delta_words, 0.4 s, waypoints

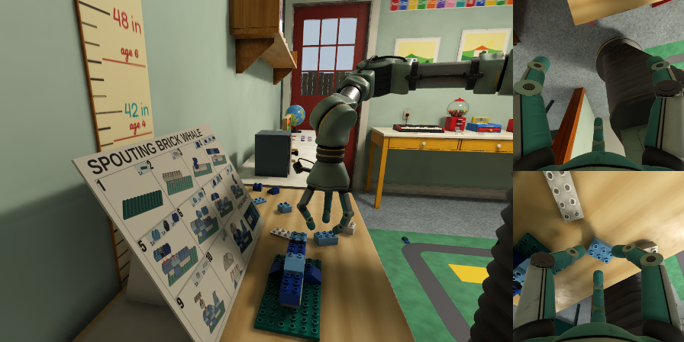R 159 283 572, 0 100 0, 98 0 18, 46, tips 0 -31 146, 27 15 146, -27 15 146. L 328 9 242, 0 100 0, -11 0 99, 142, tips 0 82 147, 71 -41 147, -71 -41 147. Base. Camera 334, 0 27 96, 100 0 0

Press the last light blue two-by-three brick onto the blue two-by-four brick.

R right 1 down 28 away 1 close 1t500500500i500500500m500500500 L right 0 B500500500
